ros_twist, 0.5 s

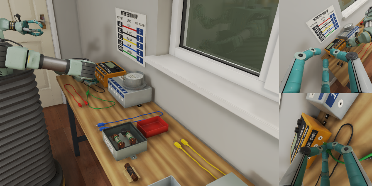R 568 -137 811, 79 -28 -55, -52 18 -84, 4, tips 0 -5 143, 12 4 145, -11 5 145. L 441 234 1106, 67 -73 -14, -74 -67 0, 28, tips 0 22 147, 19 -11 146, -19 -11 146. Base. Camera -245 -1243 1397, 67 59 -45, 66 -75 0

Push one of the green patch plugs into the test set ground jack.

right_twist: {linear: {x: 0.030, y: -0.008, z: -0.004}, angular: {x: 0.00, y: 0.00, z: 0.03}}
right_gripper: {position: 0.005}
right_thumb: {thumb_x: 0.000, thumb_y: 0.000, thumb_z: 0.000}
right_index: {index_x: -0.002, index_y: 0.000, index_z: 0.000}
right_middle: {middle_x: 0.002, middle_y: 0.000, middle_z: 0.000}
left_twist: {linear: {x: 0.000, y: 0.000, z: 0.000}, angular: {x: 0.00, y: 0.00, z: 0.00}}
left_gripper: {position: 0.028}
left_thumb: {thumb_x: 0.000, thumb_y: 0.000, thumb_z: 0.000}
left_index: {index_x: 0.000, index_y: 0.000, index_z: 0.000}
left_middle: {middle_x: 0.000, middle_y: 0.000, middle_z: 0.000}
cmd_vel: {linear: {x: 0.000, y: 0.000}, angular: {z: 0.000}}
